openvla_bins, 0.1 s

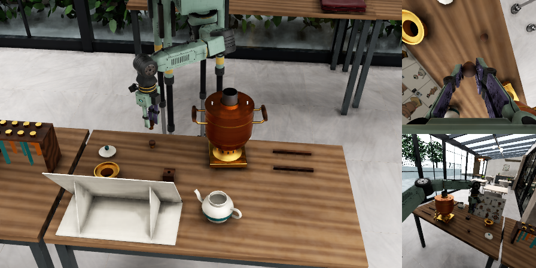R -195 -50 1691, 0 77 64, 55 -53 65, 26. Base. Camera 1243, 0 -77 -64

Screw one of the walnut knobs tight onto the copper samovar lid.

141 118 120 128 116 118 35 128 128 128
